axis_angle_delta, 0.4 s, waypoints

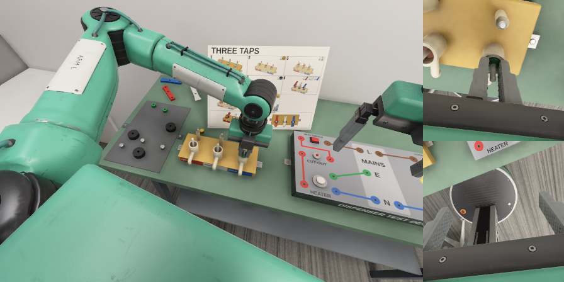R 395 -156 287, 0 0 -100, 0 -100 0, 110. L 451 72 78, 0 0 -100, 18 -98 0, 13. Base. Head 25 52. Camera 122 31 543, 55 26 -79, 43 -90 0

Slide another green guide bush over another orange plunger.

right position: -0.1 0.0 0.1; rotation: -0.30 -0.95 0.04 0.1
left position: 0.2 0.8 4.8; rotation: 0.87 0.48 0.07 0.2; gripper: 1.3
base: 0.0 0.0 0.0
